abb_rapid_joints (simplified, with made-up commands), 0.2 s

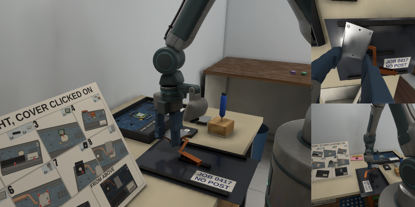R joints -15 29 123 6 32 -63, 433 124 60, -10 3 -99, -96 27 10, 55. Torso joints 161. Base. Camera 65 802 471, 51 -79 -35, -84 -54 -1
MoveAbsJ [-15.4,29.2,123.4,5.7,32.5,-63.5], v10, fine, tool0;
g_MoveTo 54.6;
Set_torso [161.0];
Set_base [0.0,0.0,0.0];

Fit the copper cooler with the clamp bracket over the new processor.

MoveAbsJ [-11.5,31.3,118.7,4.9,33.5,-57.2], v300, fine, tool0;
g_MoveTo 48.7;
Set_base [-0.1,-0.1,0.0];
